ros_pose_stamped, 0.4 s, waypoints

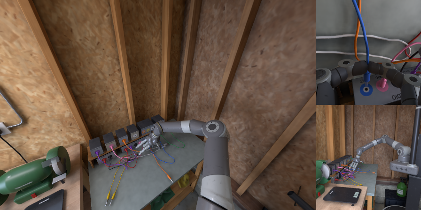R 671 159 42, 11 35 -93, -43 86 27, 0, tips 0 -13 159, 30 101 174, 0 7 161, -30 105 172. Base. Camera 30 147 846, 86 -9 -50, -11 -99 0
pose: {position: {x: 0.6713, y: 0.1592, z: 0.0418}, orientation: {x: -0.207, y: 0.960, z: 0.162, w: 0.092}}
gripper: {position: 0.0000}
thumb: {thumb_x: 0.0000, thumb_y: -0.0131, thumb_z: 0.1585}
index: {index_x: 0.0303, index_y: 0.1010, index_z: 0.1735}
middle: {middle_x: 0.0000, middle_y: 0.0073, middle_z: 0.1609}
ring: {ring_x: -0.0303, ring_y: 0.1051, ring_z: 0.1721}
base: {forward: 0.0000, left: 0.0000, turn_left: 0.000}

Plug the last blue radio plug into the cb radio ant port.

pose: {position: {x: 0.6849, y: 0.1672, z: 0.0402}, orientation: {x: -0.212, y: 0.959, z: 0.161, w: 0.095}}
gripper: {position: 0.0004}
thumb: {thumb_x: 0.0000, thumb_y: -0.0095, thumb_z: 0.1567}
index: {index_x: 0.0303, index_y: 0.1008, index_z: 0.1736}
middle: {middle_x: 0.0000, middle_y: 0.0016, middle_z: 0.1578}
ring: {ring_x: -0.0303, ring_y: 0.1109, ring_z: 0.1676}
base: {forward: 0.0001, left: 0.0000, turn_left: 0.000}
